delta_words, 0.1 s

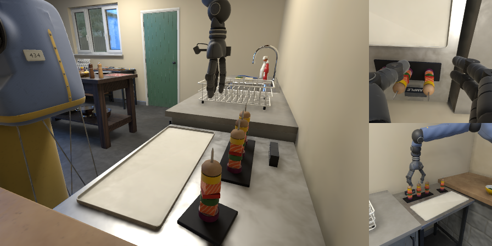R 115 125 728, 0 100 0, 38 0 93, 80, tips 0 -52 177, 15 50 178, -15 51 179. Camera 340, 0 34 94, 100 -1 0

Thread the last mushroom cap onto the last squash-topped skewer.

done
